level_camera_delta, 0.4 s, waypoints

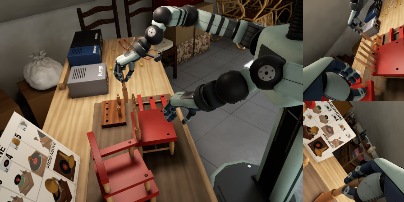R -135 455 767, -24 97 -9, -92 -26 -29, 6, tips 13 28 104, 20 43 105, 5 48 105, -9 35 50. L 54 429 496, -17 98 11, 81 21 -54, 20, tips 13 -23 105, 18 -56 106, 4 -56 105, -10 -56 102. Base. Camera 714, -3 59 80, 100 6 0

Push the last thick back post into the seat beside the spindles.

R539521459502493495494t500505499i500499500m500497499r500500500 L500500500500500500501t500500500i500500500m500499500r500500500
